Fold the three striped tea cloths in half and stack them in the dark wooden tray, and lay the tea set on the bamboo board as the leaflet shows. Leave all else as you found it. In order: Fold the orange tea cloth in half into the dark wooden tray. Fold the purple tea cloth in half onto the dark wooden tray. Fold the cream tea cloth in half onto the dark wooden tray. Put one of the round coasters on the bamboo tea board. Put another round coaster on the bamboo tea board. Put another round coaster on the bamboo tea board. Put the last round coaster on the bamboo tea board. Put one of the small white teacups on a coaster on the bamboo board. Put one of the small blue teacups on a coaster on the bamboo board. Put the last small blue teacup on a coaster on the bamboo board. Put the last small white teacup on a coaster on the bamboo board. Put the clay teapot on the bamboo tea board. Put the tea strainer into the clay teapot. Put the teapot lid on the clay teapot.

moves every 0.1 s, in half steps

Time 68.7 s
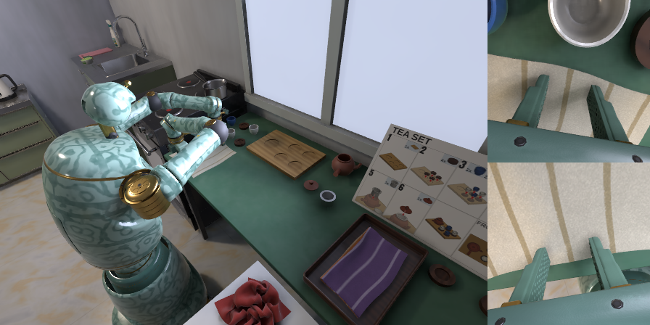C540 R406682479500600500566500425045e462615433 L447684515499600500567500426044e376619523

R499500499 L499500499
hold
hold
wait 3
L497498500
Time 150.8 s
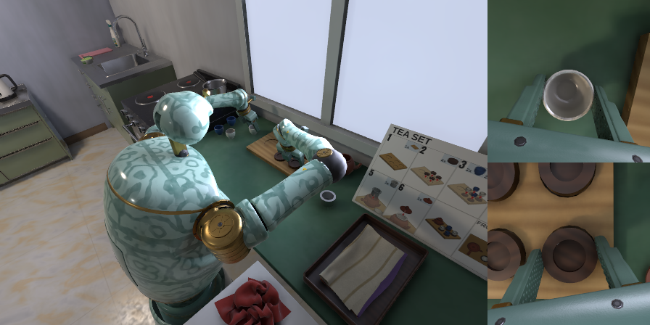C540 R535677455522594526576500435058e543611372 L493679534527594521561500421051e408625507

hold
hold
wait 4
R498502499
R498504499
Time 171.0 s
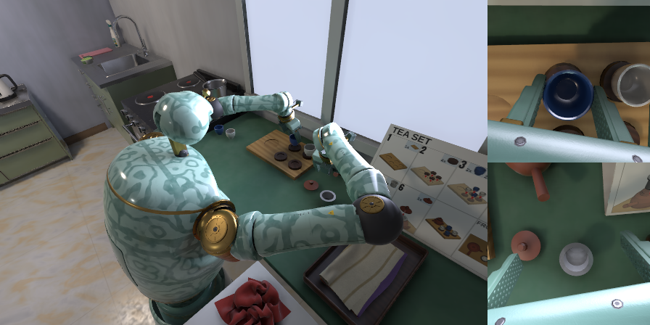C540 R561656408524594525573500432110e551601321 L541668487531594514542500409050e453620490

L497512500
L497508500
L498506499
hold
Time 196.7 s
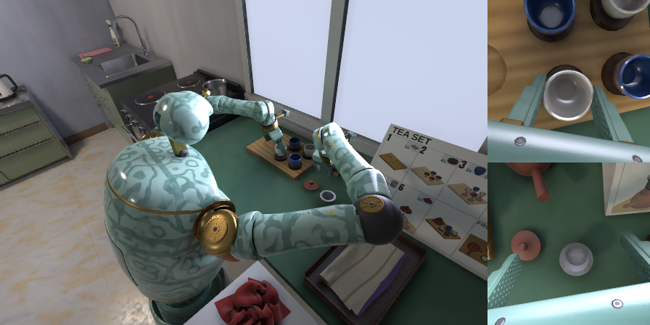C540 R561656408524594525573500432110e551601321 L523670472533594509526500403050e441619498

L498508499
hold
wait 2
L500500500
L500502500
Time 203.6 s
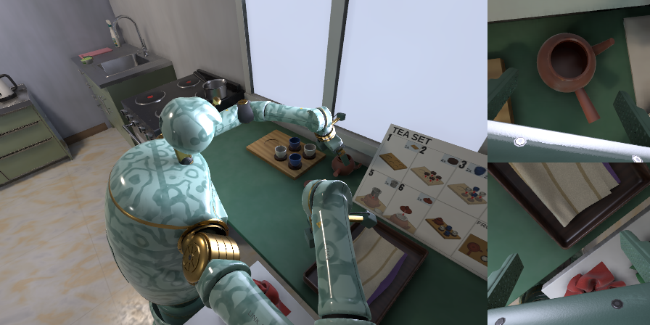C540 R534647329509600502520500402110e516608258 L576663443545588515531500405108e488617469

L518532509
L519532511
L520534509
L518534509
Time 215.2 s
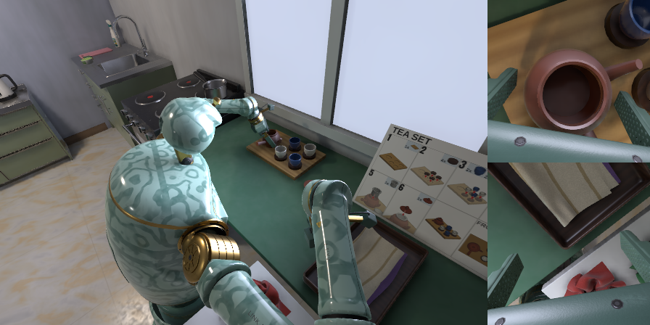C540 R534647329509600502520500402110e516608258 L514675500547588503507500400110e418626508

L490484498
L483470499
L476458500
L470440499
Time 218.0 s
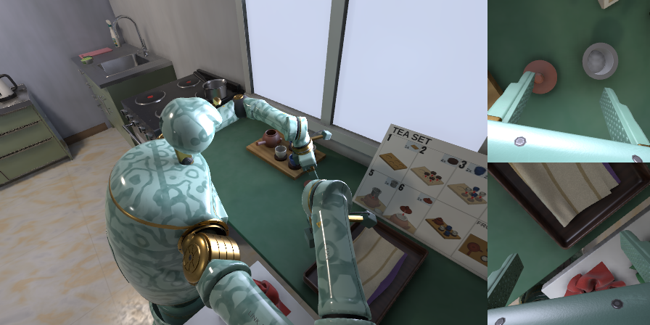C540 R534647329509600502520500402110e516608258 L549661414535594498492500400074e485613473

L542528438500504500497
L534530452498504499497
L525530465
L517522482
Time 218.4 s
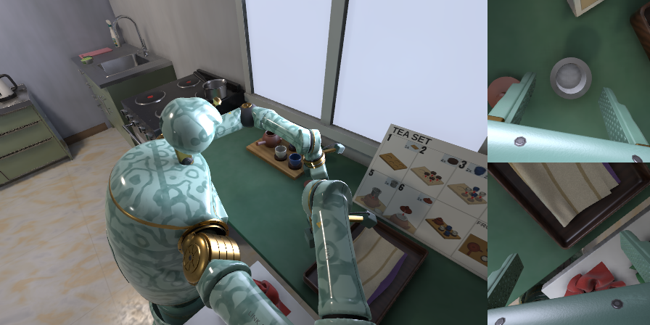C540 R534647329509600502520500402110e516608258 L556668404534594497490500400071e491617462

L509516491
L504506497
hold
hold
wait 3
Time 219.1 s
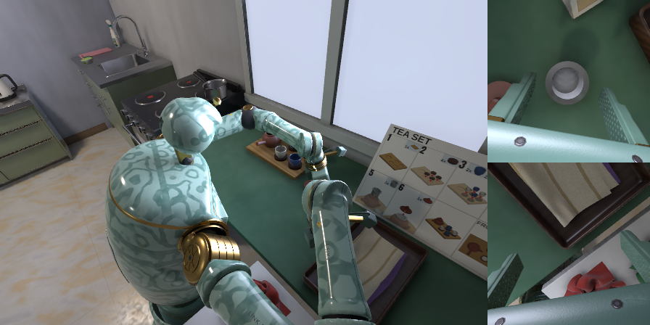C540 R534647329509600502520500402110e516608258 L557669404535594496490500400071e492619461

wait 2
L499502502
L500506500
L502512501
L503518499502500501500
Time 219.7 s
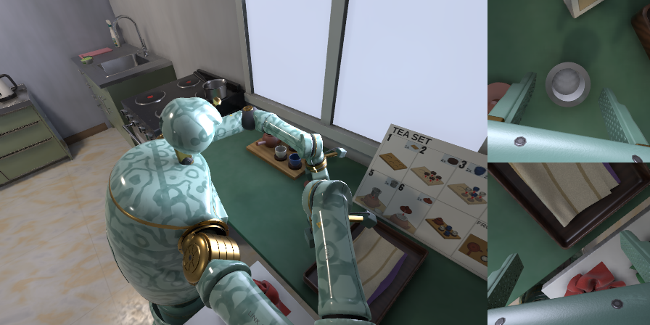C540 R534647329509600502520500402110e516608258 L558671404535594496490500400071e492620461

L503520499
L503520499
L504520502
L504518500
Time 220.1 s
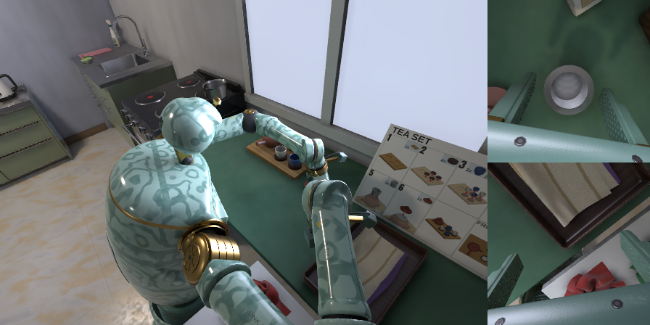C540 R534647329509600502520500402110e516608258 L558676404534594497490501400071e493623460

L503514499
L500508500
hold
hold
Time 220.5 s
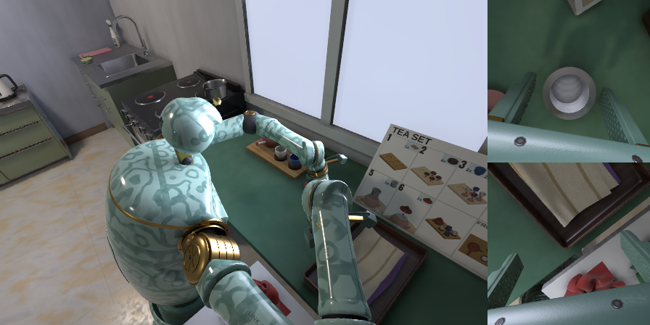C540 R534647329509600502520500402110e516608258 L559678404534594497490500400071e493624460

L498498499500498500492
hold
L500498500500500500500
L500500500
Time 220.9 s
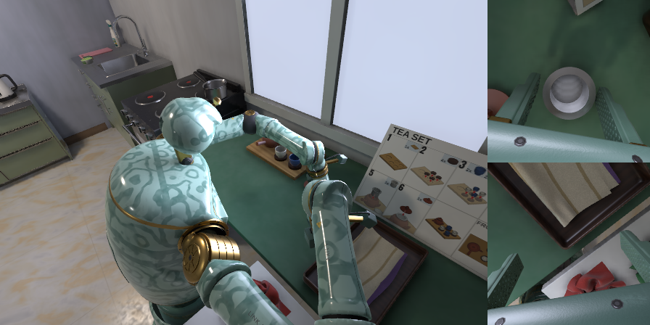C540 R534647329509600502520500402110e516608258 L559677404534594497491500400063e493624459

L498500499500500500493
hold
hold
hold
L500498500500500500492
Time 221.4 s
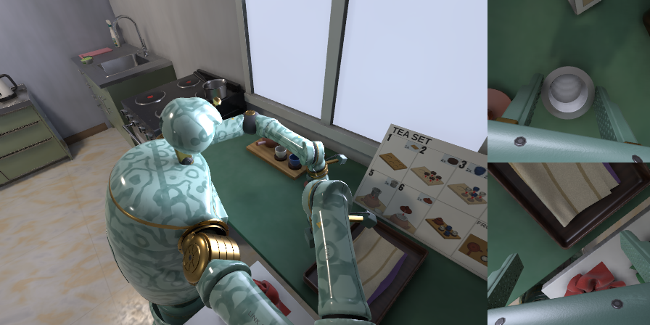C540 R534647329509600502520500402110e516608258 L559678404534594497491500400056e493624459

hold
hold
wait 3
L498492499
L498482499
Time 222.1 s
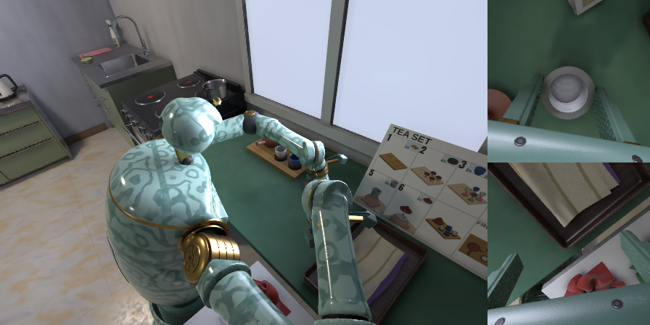C540 R534647329509600502520500402110e516608258 L559677404534594497491500400055e493624459

L497468501
L496456503
L493448510
L486444520
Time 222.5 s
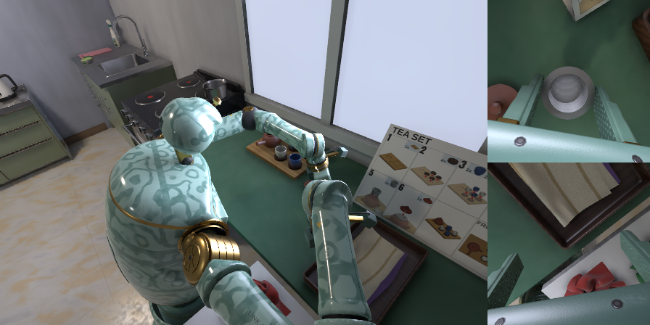C540 R534647329509600502520500402110e516608258 L558669405534594497491501400055e492619460

L476446537499498502500
L465452554499496502500
L461462563500494500500
L461472563500494500500
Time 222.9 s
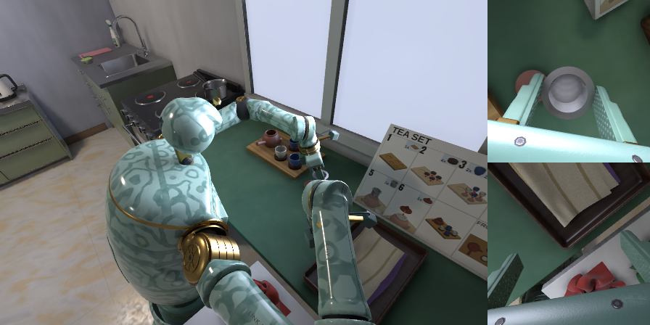C540 R534647329509600502520500402110e516608258 L552659415535594498493500400055e486612470

L464478563
L464484563499496502500
L465486565501494503500
L466486568502492501500
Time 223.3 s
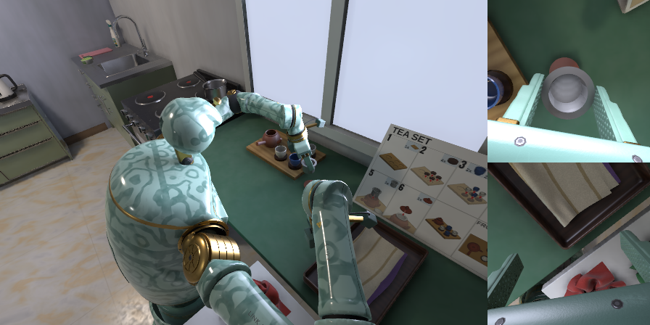C540 R534647329509600502520500402110e516608258 L544655428534594499497500400055e477610482

L465488570500494500500
L466490572500494500500
L468490573499494502500
L468490573501494503500
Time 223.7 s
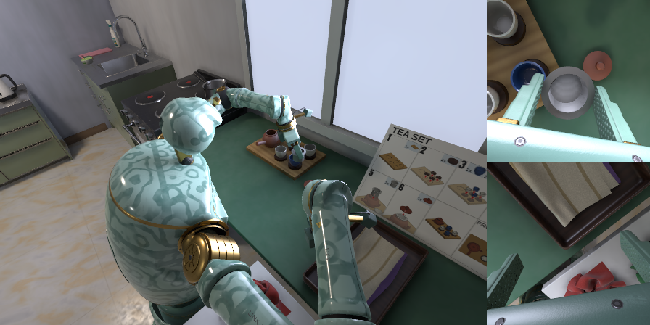C540 R534647329509600502520500402110e516608258 L537653444535594500502499400055e466610492

L466492572502494501500
L468492573500494500500
L468494573500494500500
L468496573500494500500
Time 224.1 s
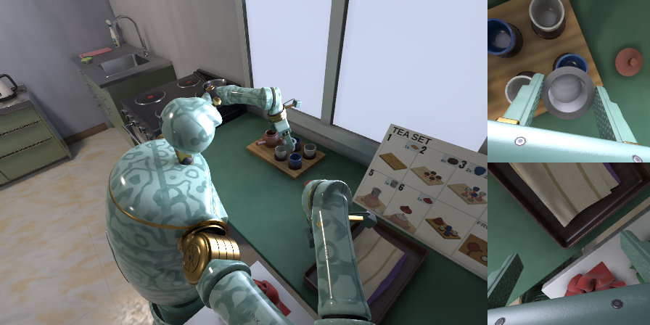C540 R534647329509600502520500402110e516608258 L530651459534594502506500400055e454611499

L468498571500494500500
L471498570
L473498571502496501500
L472498573502494501500
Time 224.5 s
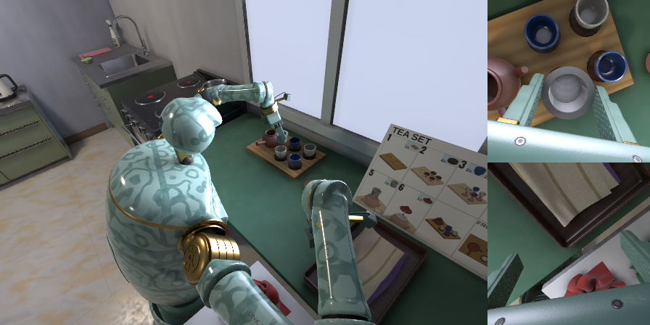C540 R534647329509600502520500402110e516608258 L524651474534594503509500400055e442614504

L472498573500494500500
L474498574500494500500
L476498570500494500500
L477498567500494500500
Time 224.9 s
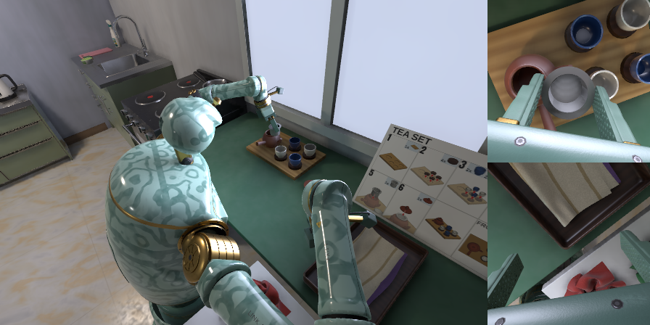C540 R534647329509600502520500402110e516608258 L518651490534594504513500401055e432616507

L480506557
L484512543500496500500
L491512529
L494508517
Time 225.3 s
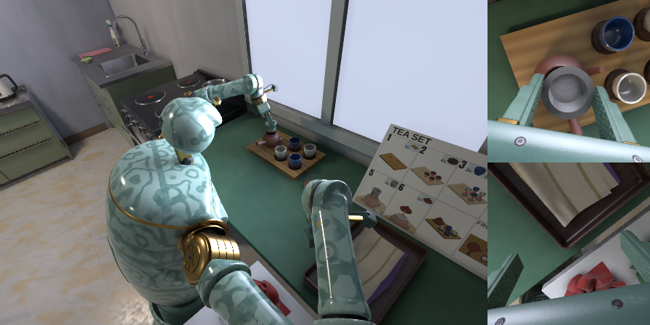C540 R534647329509600502520500402110e516608258 L515653500533594505516499401055e427618507

L497504507
hold
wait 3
L500500500
L500504500
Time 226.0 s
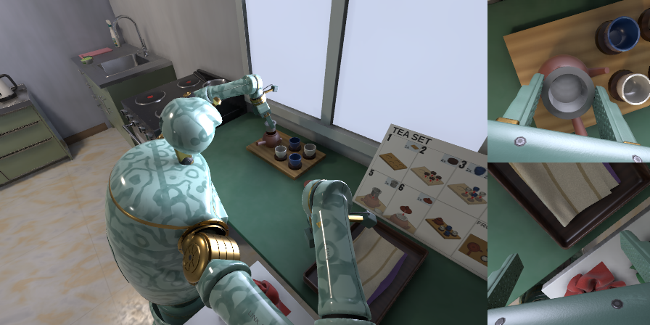C540 R534647329509600502520500402110e516608258 L514654501533594505516500401055e427618507

L500508500
L498508499
L498508499
L498508499
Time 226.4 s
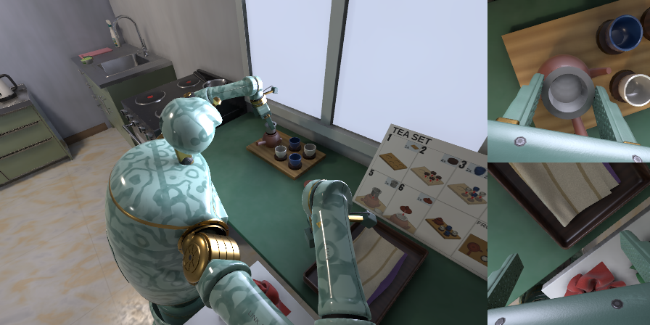C540 R534647329509600502520500402110e516608258 L514656501533594505516500401055e427619507

L500508500
L500508500
L498508499
L498508499
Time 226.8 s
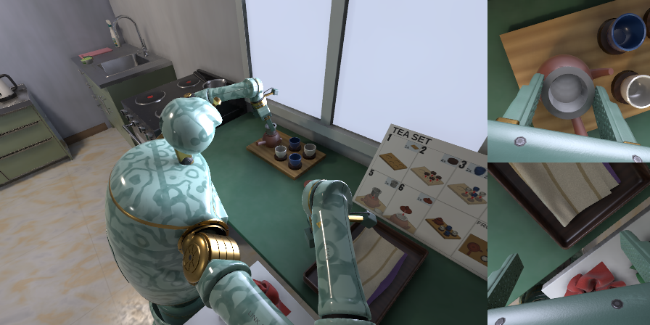C540 R534647329509600502520500402110e516608258 L514658501533594505516500401055e426620508

L500508500
L500508500
L498508499
L498508499
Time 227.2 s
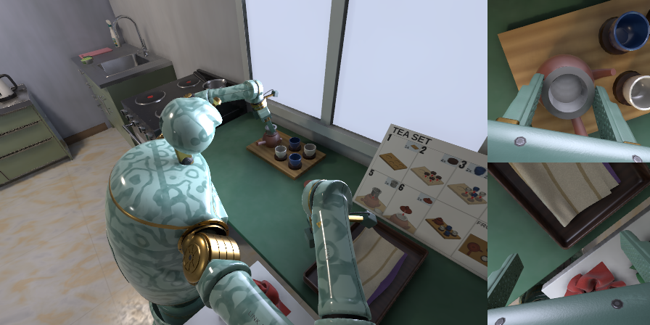C540 R534647329509600502520500402110e516608258 L514660501533594505516500401055e426621508

L498508499
L500508500
L500508500
L498508499
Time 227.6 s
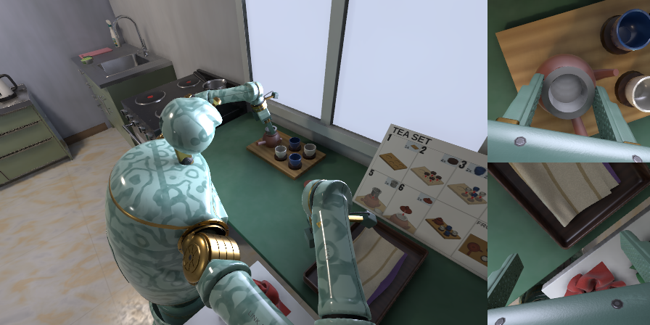C540 R534647329509600502520500402110e516608258 L514662501533594505516499401055e426621508

L498508499
L498508499
L500508500
L500508500
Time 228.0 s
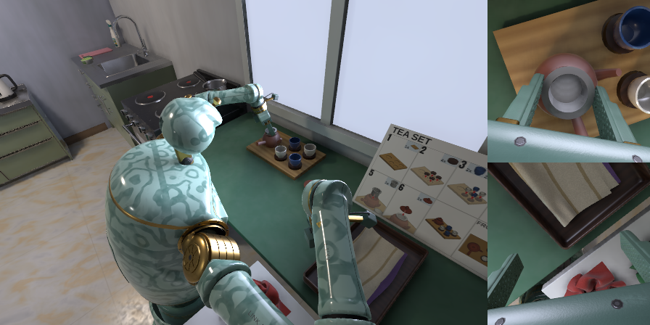C540 R534647329509600502520500402110e516608258 L514664501533594505516500401055e426622508

L498498499
hold
L500498500
hold
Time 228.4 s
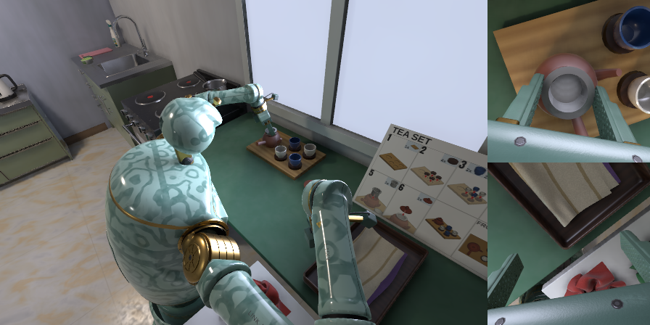C540 R534647329509600502520500402110e516608258 L514663501533594505516500401055e426622508

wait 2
L500502500
L500502500501498498510
L500504500
L498504499500500500513
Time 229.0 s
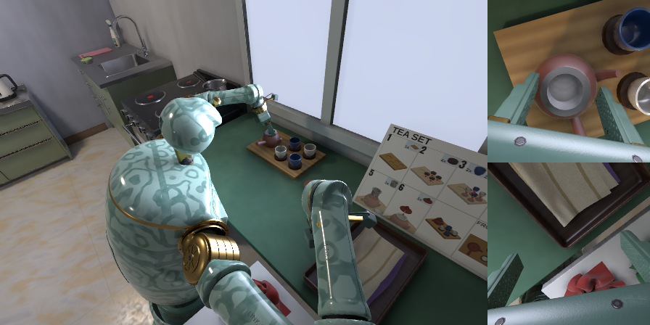C540 R534647329509600502520500402110e516608258 L514664500534594506517500401068e426622508

hold
hold
hold
L500498500
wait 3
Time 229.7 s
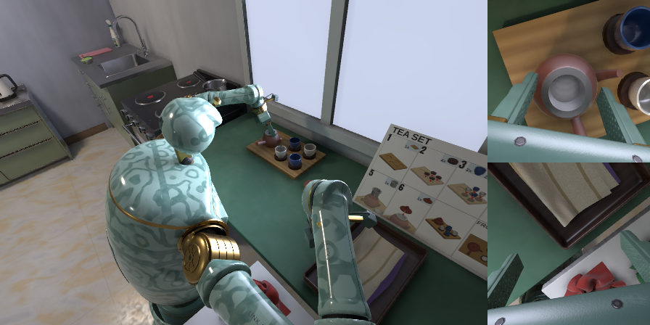C540 R534647329509600502520500402110e516608258 L514664501534594506517500401068e426622508

L497490501
L495480502
L491466500
L490460493500500500496
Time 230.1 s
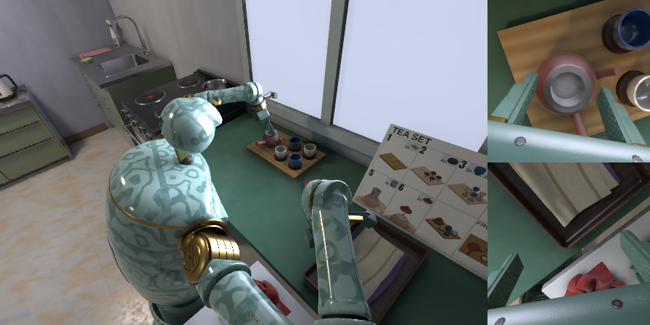C540 R534647329509600502520500402110e516608258 L513660501534594506517500401068e425621508

L495466478500502500500
L503480457500504500495
L515490430502504501500
L527494411501504503496
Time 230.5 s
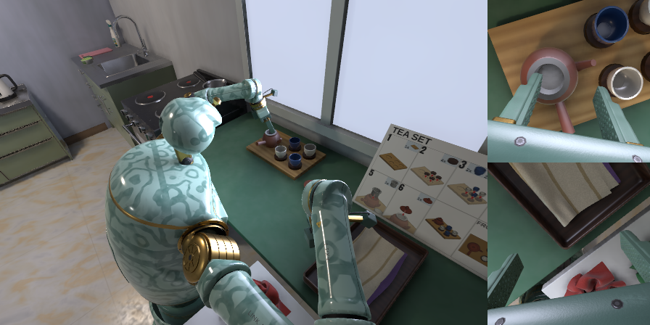C540 R534647329509600502520500402110e516608258 L514656492534594505515500401058e428619507

L534494405499506502500
L532496409500506500497
L530500413500506500500
L530502417498506499497
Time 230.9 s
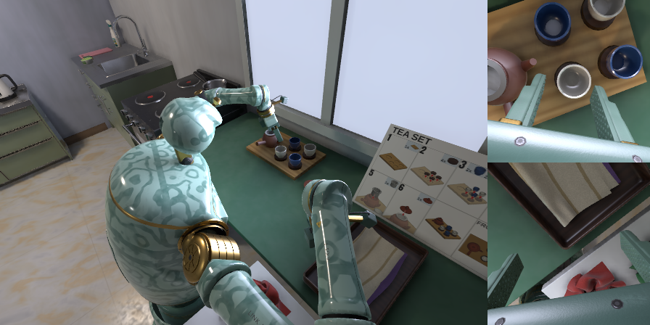C540 R534647329509600502520500402110e516608258 L522655473534594504511501401051e442616505

L531504420498506499500
L531506420
L533508421500504500500
L535510421500506500495
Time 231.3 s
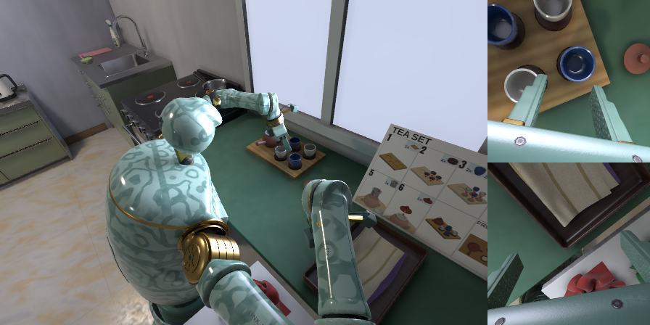C540 R534647329509600502520500402110e516608258 L529656456534594503508500400048e456615499

L536512424500506500500
L536514424500506500497
L539516428
L541518431499506497500
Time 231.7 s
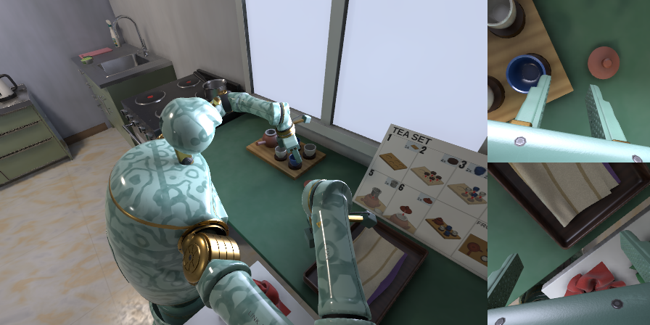C540 R534647329509600502520500402110e516608258 L538660440533594502504501400040e470614490

L541524433499506497500
L538530438498506499497
L530536455
L519536474501502498500
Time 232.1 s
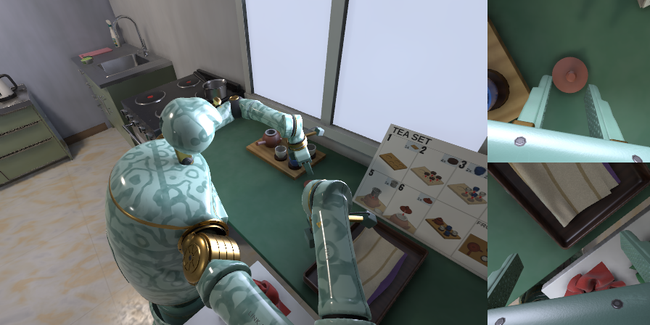C540 R534647329509600502520500402110e516608258 L546666427533594500500500400037e480618481

L510530489
L505520494
L501510498
hold
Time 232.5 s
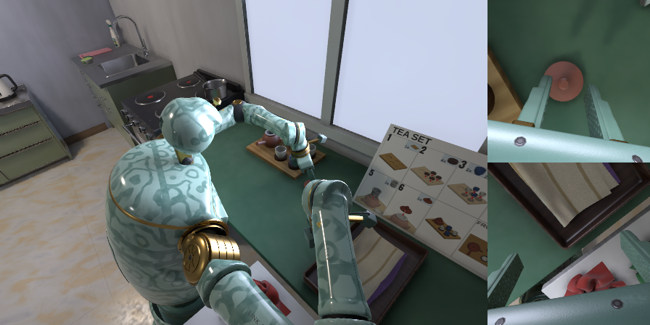C540 R534647329509600502520500402110e516608258 L547671425534594500500500400037e481621479

hold
L500498500
hold
L500502500
L499504502
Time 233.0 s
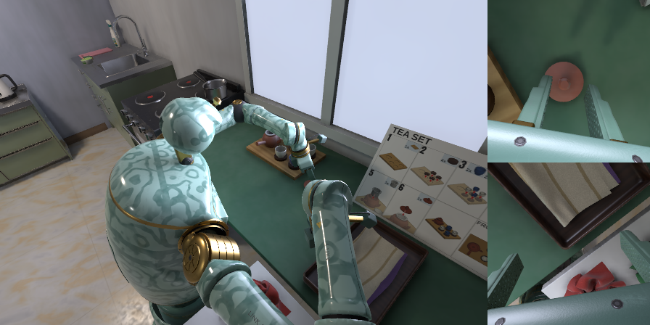C540 R534647329509600502520500402110e516608258 L548671425534594500500500400037e481621479

L499510502
L500514500
L502518501
L502518501
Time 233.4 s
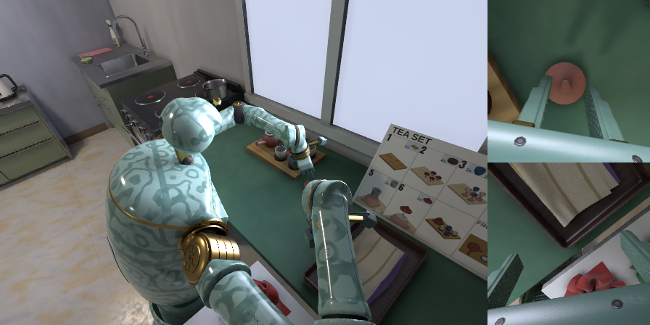C540 R534647329509600502520500402110e516608258 L548674426534594500500500400037e481623479

L501518503
L501520503
L503518504498500499500
L502516501
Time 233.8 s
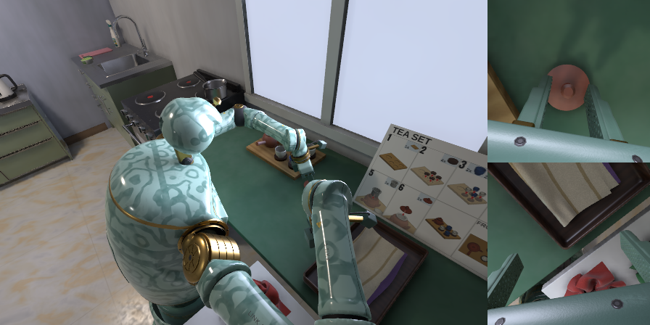C540 R534647329509600502520500402110e516608258 L548678426534594500500500400037e481626479

L500510500
L500506500
L500502500
hold
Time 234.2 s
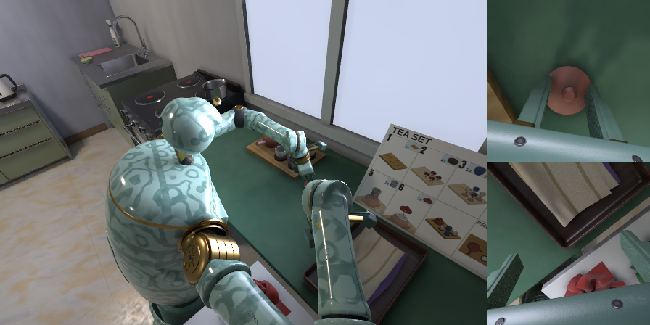C540 R534647329509600502520500402110e516608258 L549680427534594499499500400037e481627479

hold
L498498499500500500488
hold
hold
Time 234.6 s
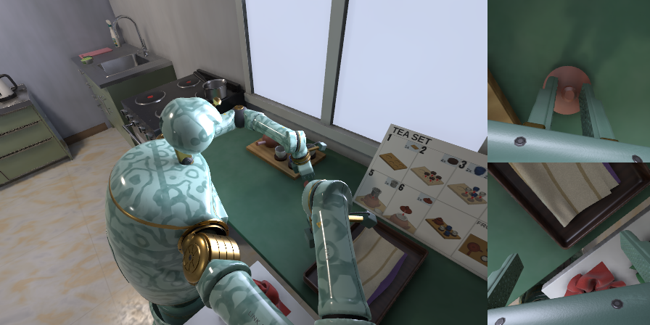C540 R534647329509600502520500402110e516608258 L549680426534594499499500400025e481627479

hold
L500500500500500500490
hold
hold
hold
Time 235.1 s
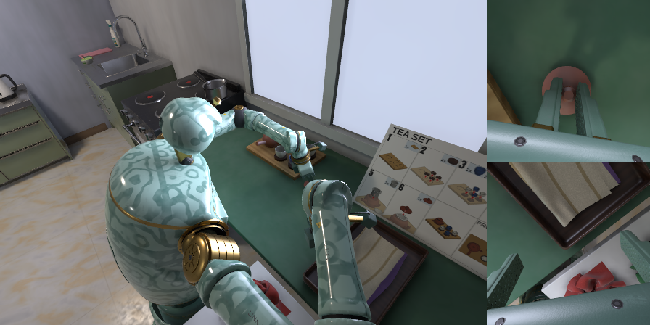C540 R534647329509600502520500402110e516608258 L549680426534594499499500400016e481627479

L498498499500500500492
hold
hold
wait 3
L500492500
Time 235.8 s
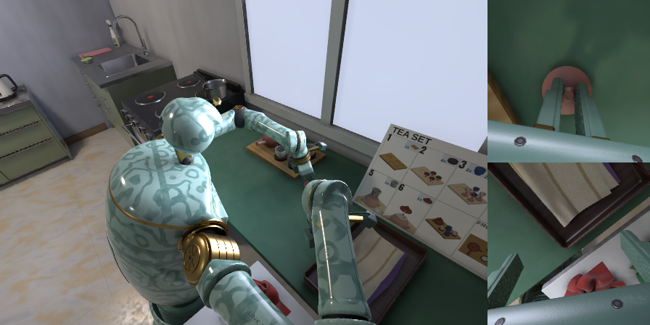C540 R534647329509600502520500402110e516608258 L549680426534594499499500400015e481627479

L500484500
L498470499
L497458501
L496446505
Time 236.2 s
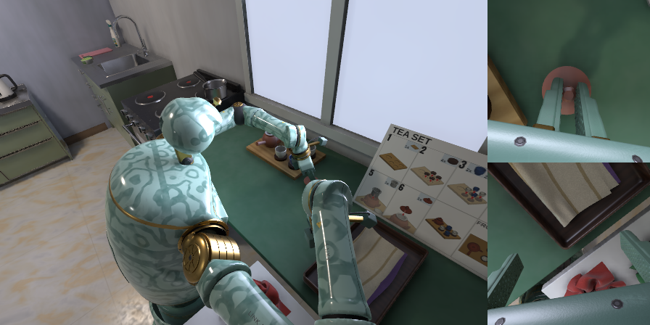C540 R534647329509600502520500402110e516608258 L549673427534594499500499400015e481624479

L490440511502500501500
L481438526502498501500
L474444541
L470456550500496500500
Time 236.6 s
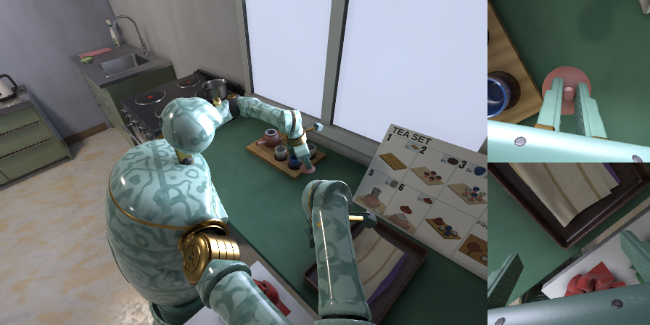C540 R534647329509600502520500402110e516608258 L545661433534594500501500400015e477616483

L468468553500496500500
L468474558500496500500
L467478560500496500500
L467480564499494502500
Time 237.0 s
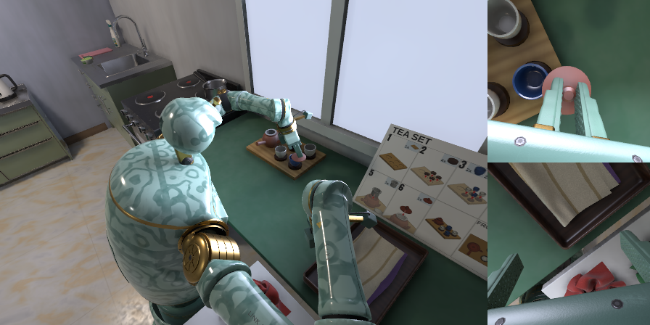C540 R534647329509600502520500402110e516608258 L538656445535594501504500400015e467614491

L468482567
L468486569502496501500
L469488570502494501500
L469490570500494500500
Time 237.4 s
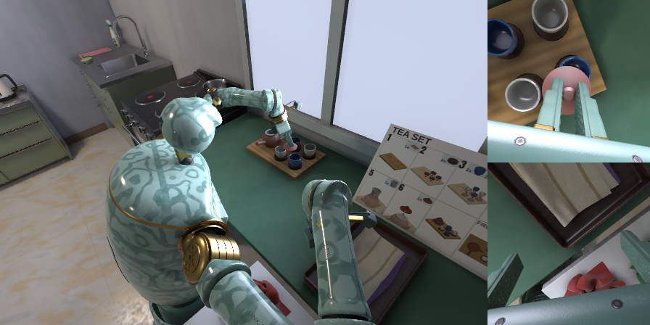C540 R534647329509600502520500402110e516608258 L531653460534594503508500400015e456613498

L468492571500496500500
L468496571500496500500
L470496568500494500500
L470498568
